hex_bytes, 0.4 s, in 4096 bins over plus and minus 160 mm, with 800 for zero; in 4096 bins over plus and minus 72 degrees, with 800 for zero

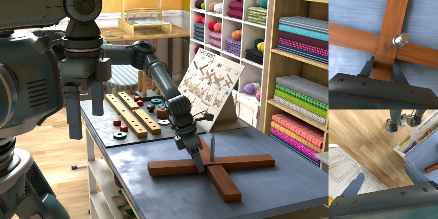R -139 274 736, 0 100 0, 17 0 99, 110. L 109 612 1239, 31 95 6, 19 0 -98, 47. Base. Camera 634, 0 33 95, 100 0 0

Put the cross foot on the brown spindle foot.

8008008008008008000007EA80183E80B7FF804765800800800
